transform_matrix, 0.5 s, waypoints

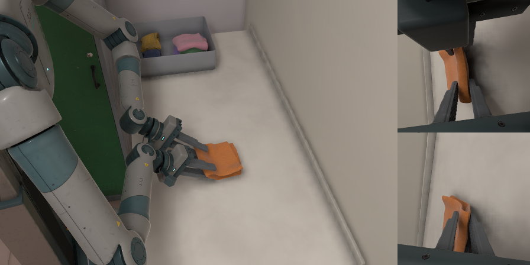R 505 -139 34, 80 4 -60, -60 -1 -80, 24. L 506 -54 33, 78 -27 -57, -59 0 -81, 24. Base. Camera 258 -855 1029, 20 65 -73, 95 -30 -1
right matrix: 0.035 -0.596 0.802 0.505 -0.999 -0.007 0.038 -0.139 -0.017 -0.803 -0.596 0.034; gripper: 0.024
left matrix: -0.221 -0.592 0.775 0.506 -0.962 0.004 -0.272 -0.054 0.158 -0.806 -0.570 0.033; gripper: 0.024
base: 0.000 0.000 0.000

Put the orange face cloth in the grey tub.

right matrix: 0.025 -0.648 0.761 0.460 -0.999 0.008 0.039 -0.152 -0.032 -0.762 -0.647 0.046; gripper: 0.028
left matrix: -0.196 -0.631 0.750 0.460 -0.967 -0.004 -0.255 -0.062 0.164 -0.775 -0.610 0.045; gripper: 0.029
